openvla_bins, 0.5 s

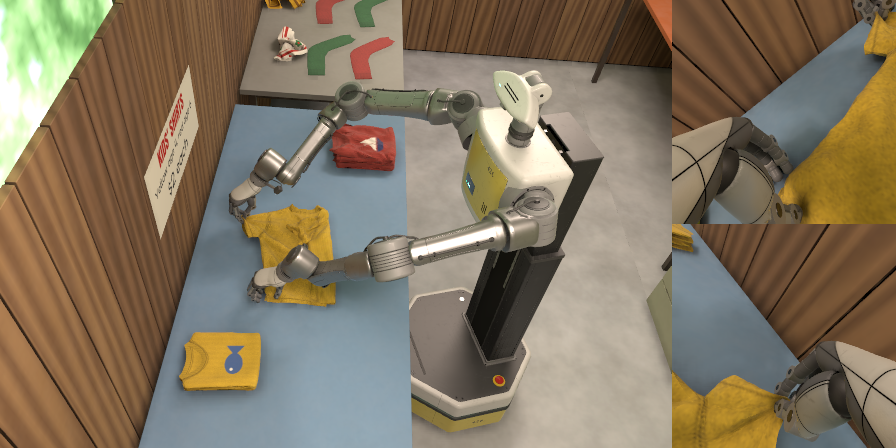R -312 -24 2073, -4 67 74, -93 25 -27, 0, tips 20 56 129, 27 62 136, 4 58 135, -12 53 131. L -214 220 1907, -4 67 74, 99 11 -4, 35, tips 14 -25 134, 25 -76 135, 7 -76 135, -12 -77 132. Base. Camera 1590, 4 -67 -74

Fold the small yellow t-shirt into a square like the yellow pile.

128 128 128 128 128 128 0 128 128 128 128 128 128 128 128 128 128 128 128 132 129 129 128 128 128 58 129 124 129 128 133 128 128 133 128 128 135 128 128 128 128
